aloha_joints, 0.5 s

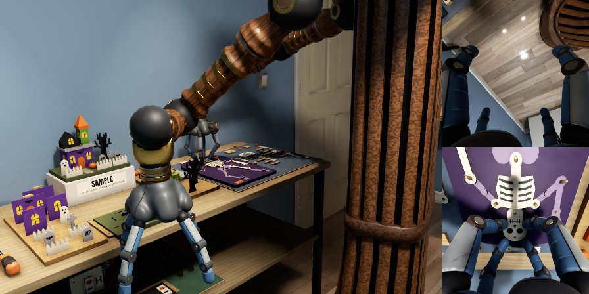R joints 40 77 -114 75 82 -63 11, 749 -279 46, 0 0 -100, 87 50 0, 48, tips 0 -35 178, 34 0 178, 0 33 178, -34 0 178. L joints -2 51 105 127 -50 -102 -35, 217 618 127, 0 0 -100, 0 -100 0, 195, tips 0 110 179, 110 0 179, 0 -110 179, -110 0 179. Torso joints 481. Base. Camera -286 1164 559, 52 -81 -26, -85 -53 -4
[-0.041, 0.897, 1.839, 2.212, -0.878, -1.781, -0.619, 1.00, 0.000, 0.110, 0.179, 0.110, 0.000, 0.179, 0.000, -0.110, 0.179, -0.110, 0.000, 0.179, 0.693, 1.339, -1.990, 1.316, 1.430, -1.106, 0.187, 0.25, 0.000, -0.035, 0.178, 0.034, 0.000, 0.178, 0.000, 0.033, 0.178, -0.034, 0.000, 0.178, 0.481, 0.000, 0.000, 0.000]

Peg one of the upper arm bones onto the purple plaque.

[-0.041, 0.897, 1.839, 2.212, -0.878, -1.781, -0.620, 1.00, 0.000, 0.110, 0.179, 0.110, 0.000, 0.179, 0.000, -0.110, 0.179, -0.110, 0.000, 0.179, 0.709, 1.353, -1.981, 1.344, 1.432, -1.116, 0.189, 0.20, 0.000, -0.028, 0.179, 0.027, 0.000, 0.179, 0.000, 0.028, 0.179, -0.028, 0.000, 0.179, 0.481, 0.000, 0.000, 0.000]
